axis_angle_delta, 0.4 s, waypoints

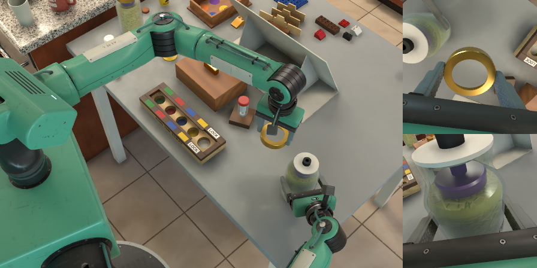R 679 -84 927, 24 92 -31, 97 -25 0, 91. L 633 10 1059, -1 1 -100, -55 83 1, 75. Base. Camera 179 -531 2085, 22 51 -83, 90 -43 -2

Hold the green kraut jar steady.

right position: 0.0 -0.2 0.0; rotation: 0.33 -0.76 -0.56 0.2; gripper: 8.0
left position: 3.9 -8.2 0.5; rotation: -0.01 -0.05 1.00 14.9; gripper: 6.5
base: -0.1 0.0 0.0
